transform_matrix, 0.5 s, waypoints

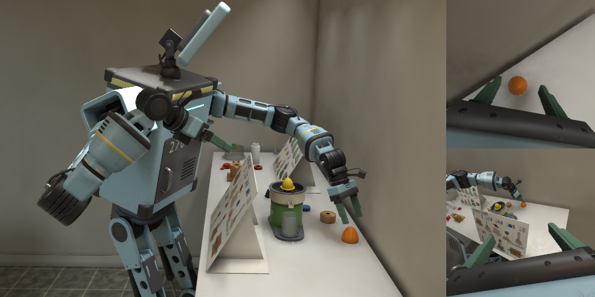R 346 -252 424, 43 71 -56, 86 -52 0, 110. L 648 199 89, 43 -17 -89, -35 -94 1, 77. Base. Camera 868 -1244 714, -43 86 -26, 89 45 1
right matrix: 0.290 0.855 0.430 0.346 0.482 -0.518 0.706 -0.252 0.827 0.003 -0.563 0.424; gripper: 0.110
left matrix: 0.832 -0.351 0.429 0.648 -0.309 -0.936 -0.166 0.199 0.460 0.005 -0.888 0.089; gripper: 0.077
base: 0.000 0.000 0.000

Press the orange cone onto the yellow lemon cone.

right matrix: 0.292 0.855 0.430 0.346 0.480 -0.519 0.707 -0.253 0.827 0.000 -0.562 0.424
left matrix: 0.833 -0.349 0.429 0.648 -0.310 -0.937 -0.161 0.198 0.458 0.001 -0.889 0.085
